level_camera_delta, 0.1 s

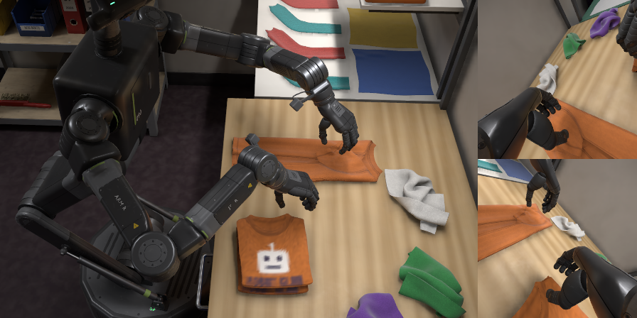R 136 1104 872, 0 100 1, 96 0 28, 42, tips 15 18 124, 21 75 125, 4 76 125, -13 76 122, -28 78 109. L 263 1101 1069, 0 100 0, -81 0 58, 42, tips 15 -19 124, 21 -75 126, 4 -76 125, -12 -75 121, -28 -78 109. Base. Camera 2009, 0 74 68, 100 0 0

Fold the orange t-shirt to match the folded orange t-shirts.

R501500503499500500501t500500500i500500500m500500500r500500500l500500500 L500500502500500500501t500500500i500500500m500500500r500500500l500500500 B501508555
